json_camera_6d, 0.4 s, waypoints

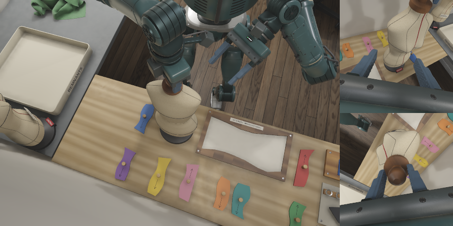R 4 -84 580, 7 34 94, 49 81 -33, 43. L 152 -123 643, -63 65 43, -58 -76 31, 76. Base. Camera 940, -6 -34 -94
{"right": {"position": [0.004, -0.084, 0.580], "rotation": [0.870, -0.481, 0.110, 0.489, 0.809, -0.327], "gripper": 0.043}, "left": {"position": [0.152, -0.123, 0.643], "rotation": [-0.526, 0.050, -0.849, -0.576, -0.755, 0.312], "gripper": 0.076}, "base": [0.000, 0.000, 0.000]}

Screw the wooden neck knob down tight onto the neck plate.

{"right": {"position": [0.004, -0.084, 0.580], "rotation": [0.178, -0.928, 0.326, 0.982, 0.146, -0.121], "gripper": 0.043}, "left": {"position": [0.152, -0.123, 0.643], "rotation": [-0.526, 0.050, -0.849, -0.577, -0.755, 0.312], "gripper": 0.076}, "base": [0.000, 0.000, 0.000]}
